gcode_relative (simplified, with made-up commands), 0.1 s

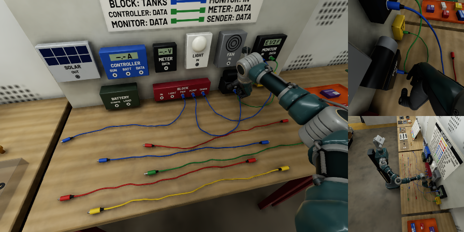R 691 -448 65, 51 30 -81, -11 -91 -40, 14, tips 17 26 106, 17 68 107, 6 43 75, -10 41 65, -22 40 59. Base. Head -12 45. Camera 133 -23 522, 69 -14 -71, -21 -98 0

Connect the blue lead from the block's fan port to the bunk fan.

G91 G1 X-5.6 Y21.7 Z6.7 A-0.2 B-0.6 C3.2 S14.3
